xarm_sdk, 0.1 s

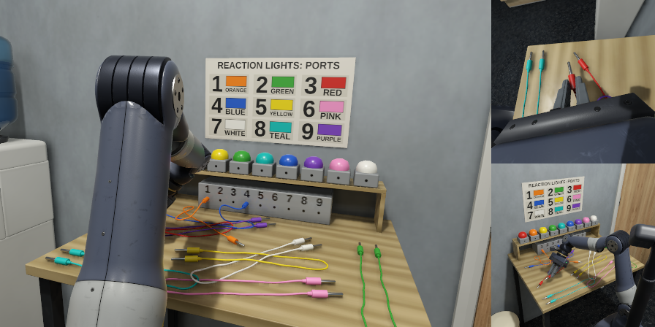R 460 254 877, -19 65 -74, 96 27 0, 13. Base. Camera -175 -219 1175, 94 28 -20, 29 -96 3
arm.set_servo_cartesian([459.7, 254.5, 877.2, -179.8, -42.5, 105.7])
arm.set_gripper_position(98)
base.move(0.0, 0.0, 0.0)

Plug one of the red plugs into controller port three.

arm.set_servo_cartesian([473.8, 227.7, 880.6, -180.1, -42.0, 90.6])
arm.set_gripper_position(3)
base.move(0.2, 0.0, 0.0)
